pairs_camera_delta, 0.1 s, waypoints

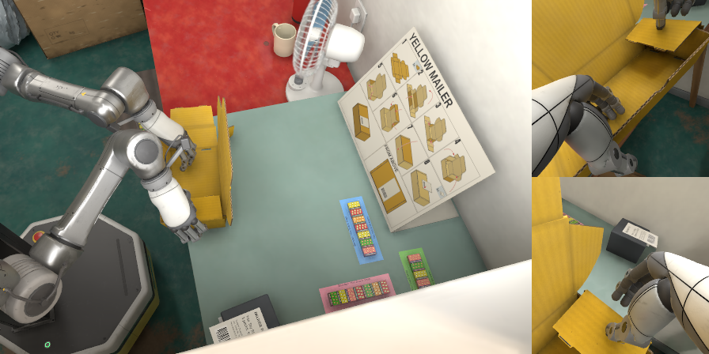R -160 100 1018, 19 35 92, 37 84 -39, 32, tips 14 22 134, 25 71 135, 7 71 135, -11 71 131. L -256 -43 1160, -15 60 79, -97 -25 1, 64, tips 12 -11 134, 25 -91 135, 6 -91 135, -11 -93 132. Base. Camera 1823, 4 -46 -89

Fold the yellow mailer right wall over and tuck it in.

R: position x=+0 y=+7 z=+5 rotation rx=-1.9 ry=-0.3 rz=+0.0 grip=-16 thumb thumb_x=+2 thumb_y=+11 thumb_z=+0 index index_x=+0 index_y=+1 index_z=+0 middle middle_x=+0 middle_y=+1 middle_z=+0 ring ring_x=+0 ring_y=+0 ring_z=+0 | L: position x=-2 y=+6 z=+14 rotation rx=-0.3 ry=-2.9 rz=+1.3 grip=+8 thumb thumb_x=+0 thumb_y=+0 thumb_z=+0 index index_x=+0 index_y=+0 index_z=+0 middle middle_x=+0 middle_y=-17 middle_z=+2 ring ring_x=-3 ring_y=-3 ring_z=+2 | base forward=-1 left=+0 turn_left=-0.1
